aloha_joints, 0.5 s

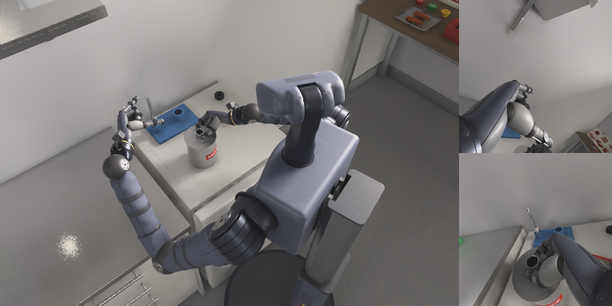R joints 9 47 -27 123 27 -41 89, 518 -143 166, 29 78 -56, 94 -35 0, 16, tips 14 26 124, 15 68 125, 6 45 63, -10 42 56, -22 41 51. L joints 35 15 -8 110 75 -60 48, 550 39 421, -10 -99 -14, -97 13 -20, 72, tips 15 12 123, 16 -105 124, 6 -44 74, -10 -40 67, -21 -39 59. Torso joints 789. Base. Camera -149 509 1220, 39 -48 -79, -80 -60 -3
[0.603, 0.268, -0.143, 1.911, 1.312, -1.047, 0.832, 0.75, 0.015, 0.012, 0.123, 0.016, -0.105, 0.124, 0.006, -0.044, 0.074, -0.010, -0.040, 0.067, -0.021, -0.039, 0.059, 0.151, 0.812, -0.463, 2.141, 0.465, -0.721, 1.562, 0.16, 0.014, 0.026, 0.124, 0.015, 0.068, 0.125, 0.006, 0.045, 0.063, -0.010, 0.042, 0.056, -0.022, 0.041, 0.051, 0.789, 0.000, 0.000, 0.000]

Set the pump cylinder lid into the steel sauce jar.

[0.602, 0.268, -0.143, 1.912, 1.313, -1.046, 0.831, 0.75, 0.015, 0.012, 0.123, 0.016, -0.106, 0.124, 0.006, -0.043, 0.075, -0.010, -0.040, 0.067, -0.021, -0.039, 0.059, 0.144, 0.809, -0.463, 2.139, 0.459, -0.714, 1.562, 0.21, 0.015, 0.022, 0.124, 0.015, 0.071, 0.125, 0.006, 0.045, 0.063, -0.010, 0.042, 0.056, -0.021, 0.041, 0.051, 0.790, 0.000, 0.000, 0.000]
